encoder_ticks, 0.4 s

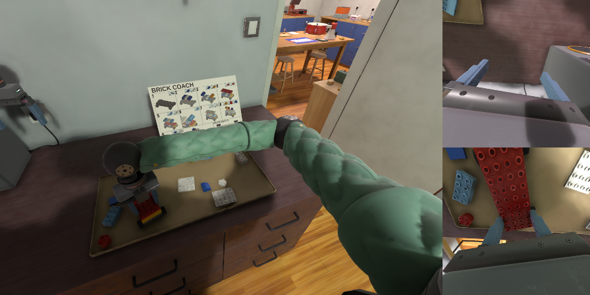R joints 73 14 -87 119 -106 97 77, 510 155 73, 0 0 -100, 44 -90 0, 57. L joints 80 66 -67 96 -93 104 -151, 776 521 260, 0 0 -100, 0 100 0, 110. Torso joints 640. Camera 146 -12 606, 73 -16 -66, -21 -98 1
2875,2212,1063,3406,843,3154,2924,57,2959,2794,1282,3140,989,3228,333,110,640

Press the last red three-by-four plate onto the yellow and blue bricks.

2874,2212,1063,3407,843,3154,2925,72,2959,2795,1282,3142,989,3228,334,110,640
